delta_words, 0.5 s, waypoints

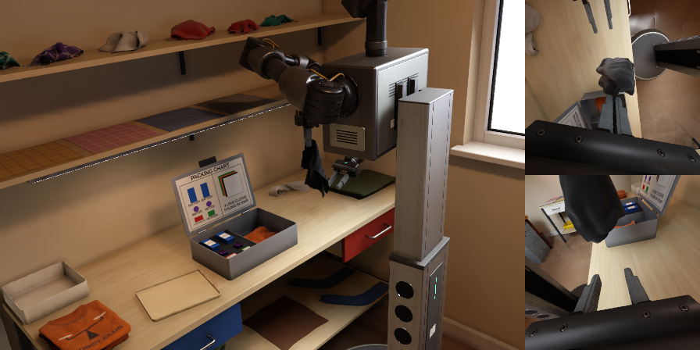R 244 817 1928, -62 45 -64, -72 0 70, 40. L 133 593 1818, 0 100 0, 34 0 -94, 2. Base. Camera 1746, -3 36 93, 100 7 0

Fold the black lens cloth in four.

R left 12 up 20 near 6 tipnear 1 ccw 1 tipleft 1 L left 1 down 8 cw 23 close 2 B500500500
